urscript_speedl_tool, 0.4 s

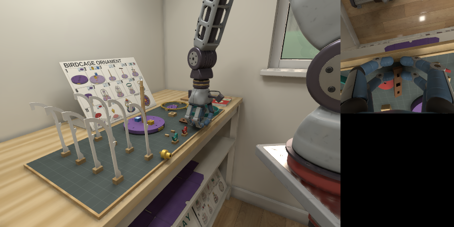R 109 284 673, 0 100 0, -67 0 -74, 12, tips 19 -14 131, 18 14 130, -18 15 132, -18 -15 131. Base. Camera 1105, -1 33 95, 100 2 0

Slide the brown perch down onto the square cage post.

speedl(in_tool([-0.025, 0.028, -0.213, -0.01, 0.01, 0.70]), a=5)
rq_move(230)
set_thumb([0.000, 0.000, 0.000])
set_index([0.000, 0.000, 0.000])
set_middle([0.000, -0.003, -0.003])
set_ring([0.000, 0.003, -0.002])
set_base([0.000, 0.000, 0.000])
